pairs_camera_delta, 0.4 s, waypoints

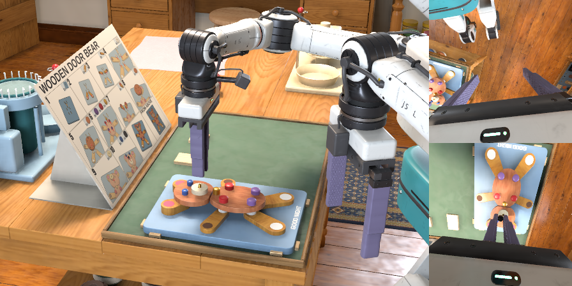R -29 50 1437, 0 89 46, -27 44 -86, 15. L 203 118 1054, -1 89 45, 21 44 -87, 128. Camera 1601, 1 -89 -45

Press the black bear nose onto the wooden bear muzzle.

R: position x=+0 y=+16 z=-2 rotation rx=-0.3 ry=-1.3 rz=-0.4 grip=-15 | L: position x=+0 y=+0 z=+0
